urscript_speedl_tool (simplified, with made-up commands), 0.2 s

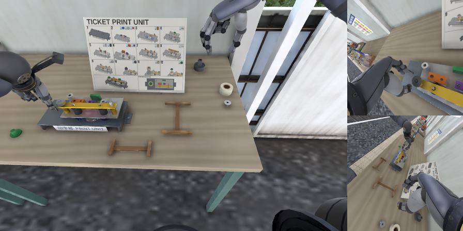R 127 235 441, 0 100 0, -99 0 11, 45, tips 15 17 124, 23 76 125, 7 76 125, -10 41 66, -21 39 60. L -436 413 411, 0 100 0, 71 0 -70, 35, tips 14 -23 124, 24 -72 125, 6 -73 125, -10 -40 66, -21 -39 60. Base. Head -14 50. Camera 1377, -1 77 64, 100 1 0

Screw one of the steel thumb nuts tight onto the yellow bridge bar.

right: speedl(in_tool([0.000, 0.000, 0.000, 0.00, 0.00, 0.00]), a=5)
right: rq_move(136)
right: set_thumb([0.000, 0.000, 0.000])
right: set_index([0.000, 0.000, 0.000])
right: set_middle([0.000, 0.000, 0.000])
right: set_ring([0.000, 0.000, 0.000])
right: set_little([0.000, 0.000, 0.000])
left: speedl(in_tool([0.043, 0.069, 0.002, 0.00, 0.00, 0.00]), a=5)
left: rq_move(158)
left: set_thumb([0.000, 0.000, 0.000])
left: set_index([0.000, 0.000, 0.000])
left: set_middle([0.000, 0.000, 0.000])
left: set_ring([0.000, 0.000, 0.000])
left: set_little([0.000, 0.000, 0.000])
set_base([0.000, 0.000, 0.00])
set_head([0.00, 0.00])
